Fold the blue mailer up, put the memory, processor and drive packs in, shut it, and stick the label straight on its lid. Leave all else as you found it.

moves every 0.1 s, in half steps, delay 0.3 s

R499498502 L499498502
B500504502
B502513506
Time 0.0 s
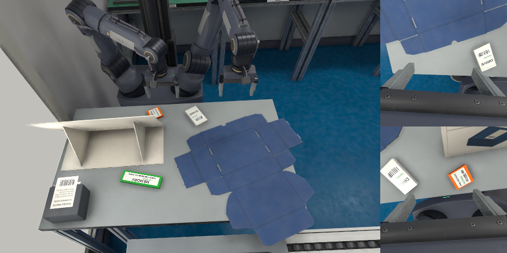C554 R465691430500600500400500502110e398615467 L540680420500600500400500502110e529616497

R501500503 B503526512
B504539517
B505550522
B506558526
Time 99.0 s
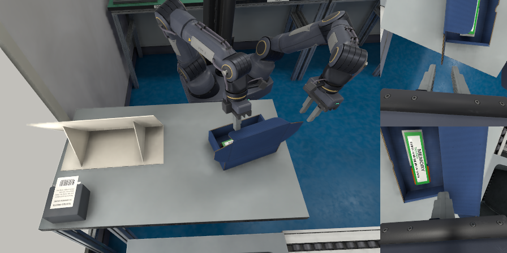C554 R533671376509596474533472410000e479611453 L594668381484599494465500594030e629632456

R450472446519498496500
R445500436527498495500
R443518429531498493500
R447522430529498493500
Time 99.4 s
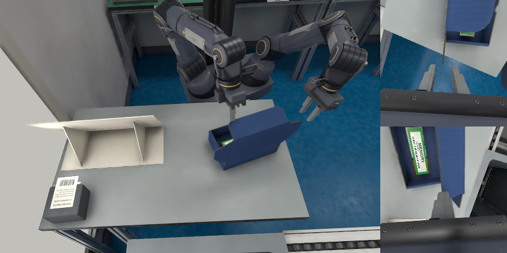C554 R526658370511597479532477408009e481613447 L594668381484599494465500594030e629632455

R460538447523498494500
R476552465516498498500
R490538485
R498516496502500500500
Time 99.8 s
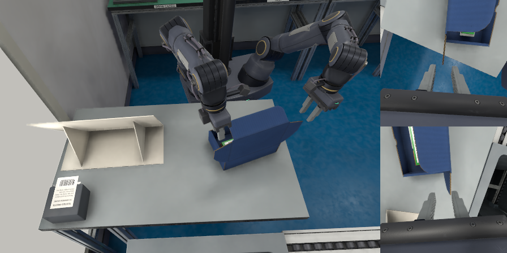C554 R514661355516599500533495406030e486624427 L594668381484599494465500594030e629632456

hold
hold
hold
hold
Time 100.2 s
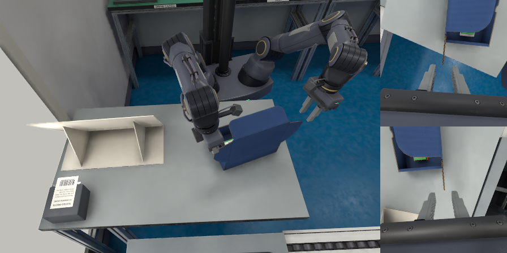C554 R512668352516598506534500406030e486627424 L594668381484599494465500594030e629632456

hold
R502498502
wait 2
R500498504
hold
R502510502502500500500 L500510500502500500500
R508532499506502503500 L499532494508502503500
R510550497508502503500 L495550491508502503500
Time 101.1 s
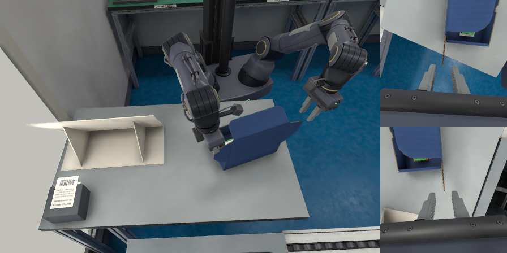C554 R513668352516599506534500406030e486627424 L594668381484599494465500594030e629632456

R510556501 L493556493504502502500
R505544507 L492542501
R503518508 L496518504
hold
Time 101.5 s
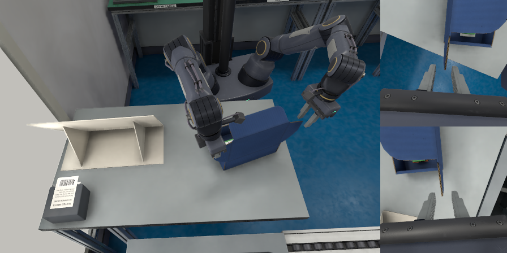C554 R514677351515598510533504406030e487628422 L593678379482598498466496594030e630635453

R500498502
R500498500500500500495 L500498502500500500495
R500498502
hold
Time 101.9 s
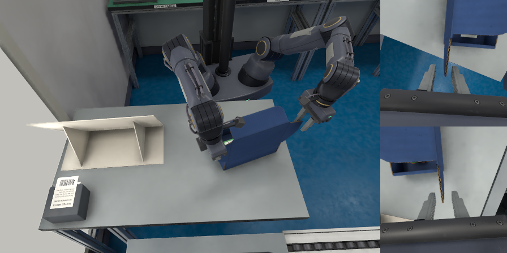C554 R515680352515598510533504406030e486628422 L592680379482598498467496594030e631636453

R500498504500500500495 L500500504500500500495
R500498502500500500495
R500498502500500500495 L502498502500500500495
R500500502500500500495
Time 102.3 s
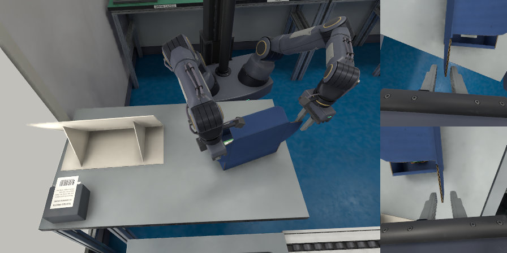C554 R515680352515598510533504406022e486628422 L592680379482598498467495594020e631636453

R500500502500500500495 L500498502500500500495
R500498502500500500495
R500498502500500500496 L500500502500500500497
R500498504500500500497
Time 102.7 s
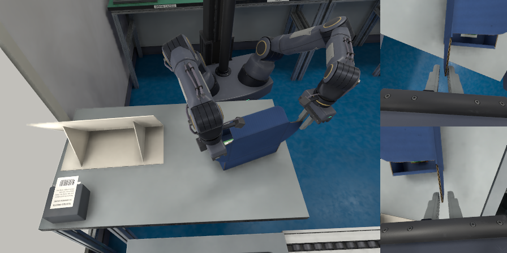C554 R515680352515598510533505406012e486628422 L592680379482598499467495594009e631636452

R500500502500500500497 L500500502500500500497
R500498502
hold
hold
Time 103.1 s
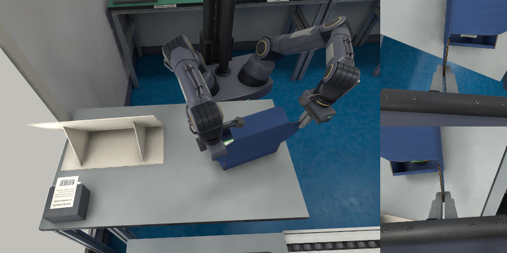C554 R515680352515598510533505406002e486628422 L592680379482598499467495594002e631636452

R500498502498500500497
L500500502498500500505
hold
R502498502500500500505
L500500502500498500500
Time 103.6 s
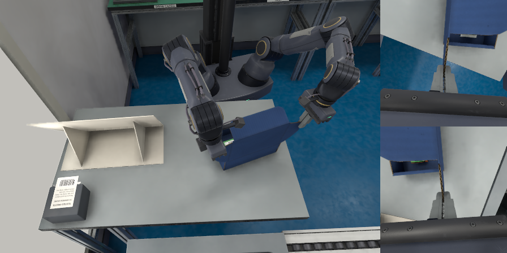C554 R515680352515598510533504406001e486628422 L592680379482598499467495594002e631636452

hold
hold
hold
hold
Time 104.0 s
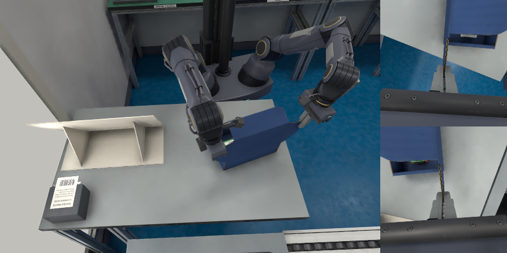C554 R515680352515598510533505406002e486628422 L592680379482598498466495594002e631635453

R499498508498512500500 L497500508498488500500
R496498516496526500500 L494498515498474498500
R495498526496540500500 L489498523496460498500
R495498532496550500500 L485498527496450498500
R498500536496556500500 L481500528496444498500
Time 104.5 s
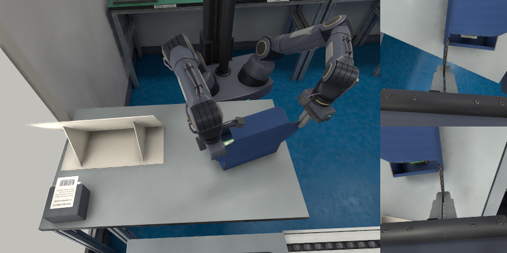C554 R514680353516598507525503403002e485626425 L592680381483598496458496591002e631634455

R502500536496560500500 L477500528496440498500e490474533
R506500537496562498500 L473500525496436498500e485476529
R510500537496564498500 L471500523496434500500e479474524
R514502538496566498500 L468502521496434500500
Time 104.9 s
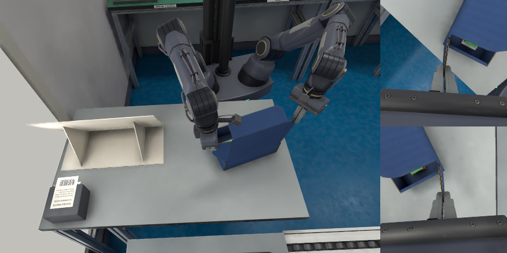C554 R514680360517598497485500401002e481618436 L588680386488598487426500568002e631627464

R516502536496566496500 L466502518496434500500
R521502532496566496500 L464502514494432499500
R523502529496564496500 L465502510494434501500
R525502525497562494500 L467502504496438502500
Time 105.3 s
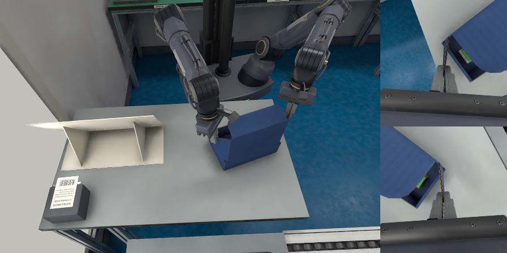C554 R516680367515598486441498419002e479613448 L582680390497598480403502526002e626621468

R526502523497560494500 L468502502496442502500
R522502517499550494500 L472502499496450504500
R519502514497542494500 L478502502494458501500
R508508515489524493500 L485508508486476498500
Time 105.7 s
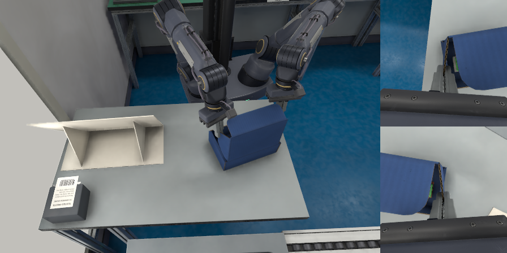C554 R520681372510597478412499453002e479611454 L575681391506597477402501481002e618619468

R500514520479508492500 L490514519479492494500
R494518521475500491500 L491518523475500491500
R494518521475500491500 L492518521475502491500
R494518517477500491500 L494518517475502491500e500490522
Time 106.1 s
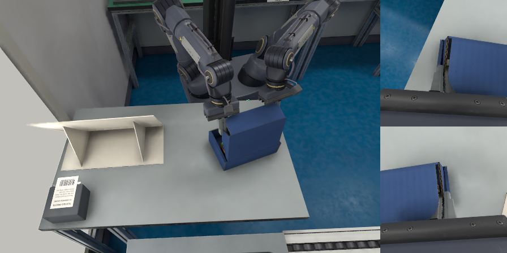C554 R522683375510594467404501472002e476610460 L571683393512594468408499461002e615616470

R494518517477500491500 L494518517477500491500
R494518515479500494500 L494518515479500492500
R496516516483500494514 L494516515481500494500
R499510512488500497500 L497510512488500497500
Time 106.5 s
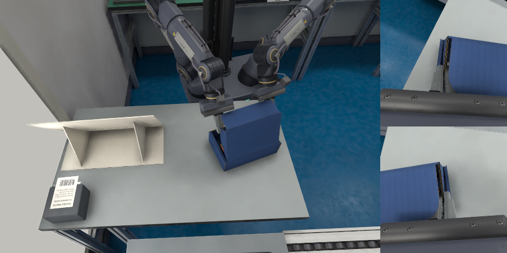C554 R521687379517585450404502471002e469610469 L570687396518585451408498462002e614614476

hold
hold
hold
hold
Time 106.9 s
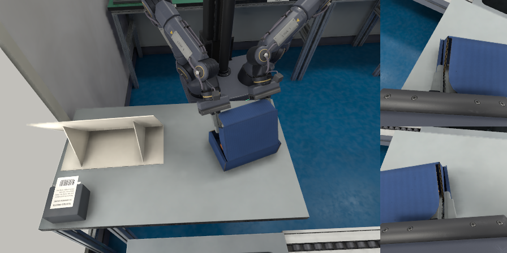C554 R521689381519579442404502471002e467611472 L569689398521580443408497462002e613613477

hold
hold
R499496506
R491472529
R484444555500498500500 L500500504500500500500
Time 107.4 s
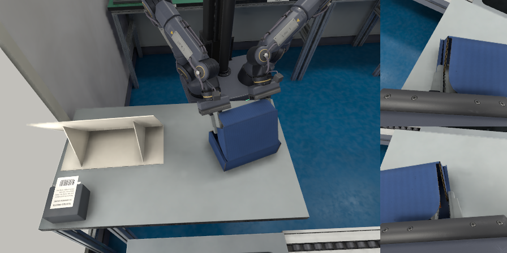C554 R521689381519580443404502471016e467611472 L569689398521580444408498462002e613613477

R480416572500496500500
R482408570502492502540e439534562
R501430544507472511540
R523462513514450520540
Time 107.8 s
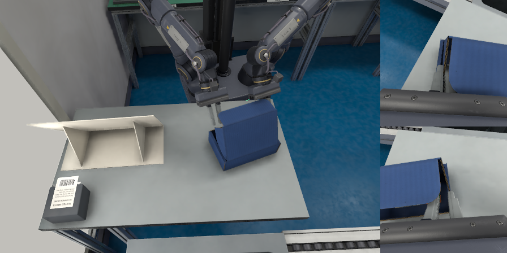C554 R518679390520580443405502470016e459614483 L569689398521580443407498462002e613613478

R537482494515438526540
R539488490515434526540
R537490490515436526540
R535490490513436526540
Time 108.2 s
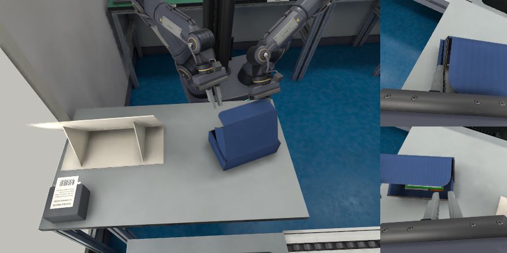C554 R521669395525586456418495443025e457615481 L569689398521580444408498462002e613613477

R535490490513436526540
R533490490513436526531
R531490489514438524500
R531488489514436524500
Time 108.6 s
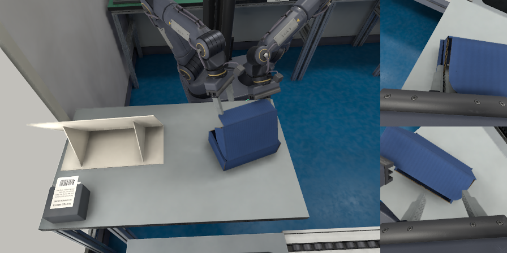C554 R528667392524595478455491411083e470610469 L569689398521580444408498462002e613613477

R529488489515436526500
R529492489515436526500
R525514489512444521500
R523538492510450519500
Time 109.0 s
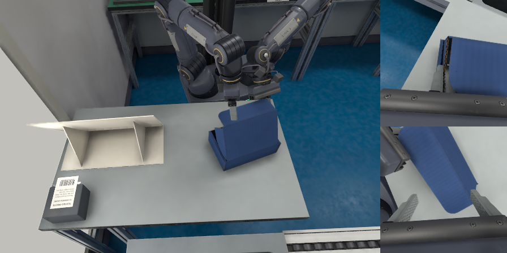C554 R535665389512599497500497400100e484609456 L569689398521580444408498462002e613613478

R510554503505472513500
R498556514502490504500
R494536513
R497512506
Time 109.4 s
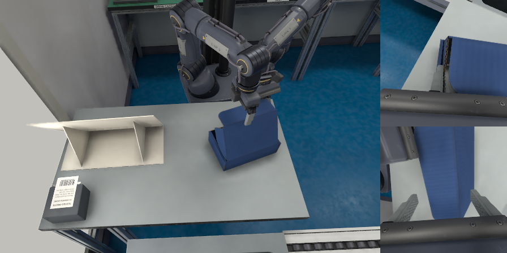C554 R539671388498600506533507406100e494612447 L569689398521580444407498462002e613613478

hold
hold
L500500500500500500514
L500500498
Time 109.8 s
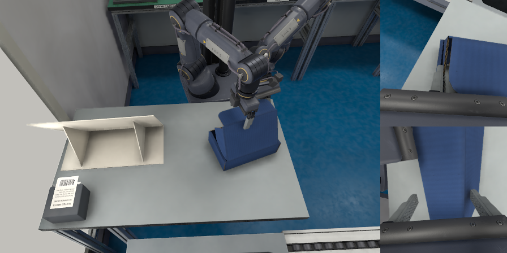C554 R539676389498600506533507406100e493611448 L569689398521580444407498462002e613613478

hold
L500496500
L494474517
L493448542
L526442557498500500500
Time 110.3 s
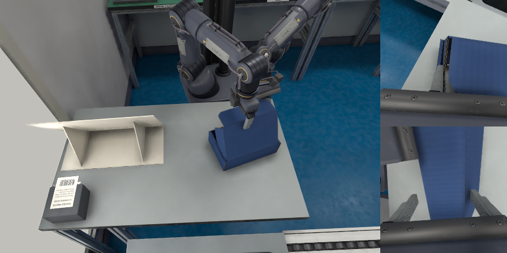C554 R539676389498600506533507406100e493611448 L569689398521580444408498462013e613613477

L568454562
L594470557
R500502504 L597482547502502500510
R495514511 L587496532506512497500
